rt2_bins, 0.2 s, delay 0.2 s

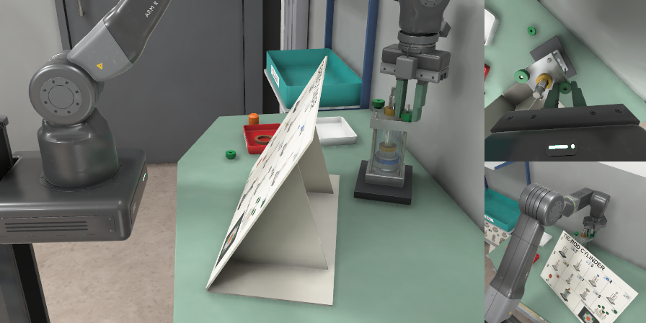R 702 -29 176, 0 0 -100, 74 -67 0, 23. Base. Camera 373 -956 531, 1 90 -44, 100 -2 -2

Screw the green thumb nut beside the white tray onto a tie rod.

0 128 128 129 128 128 213 168 128 128 128
